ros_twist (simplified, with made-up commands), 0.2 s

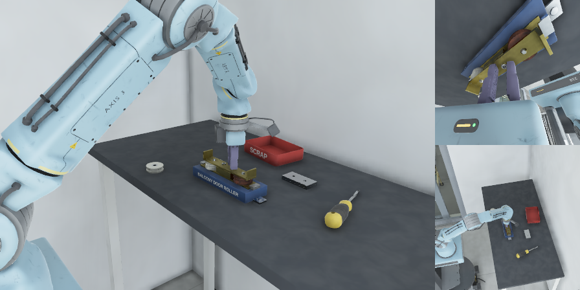R 582 58 65, 0 0 -100, -49 -87 0, 17. Base. Camera 9 -577 412, 60 73 -33, 77 -63 1

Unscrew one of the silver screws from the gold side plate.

twist: {linear: {x: 0.000, y: 0.000, z: 0.000}, angular: {x: 0.01, y: 0.01, z: -0.23}}
gripper: {position: 0.025}
cmd_vel: {linear: {x: 0.000, y: 0.000}, angular: {z: 0.00}}
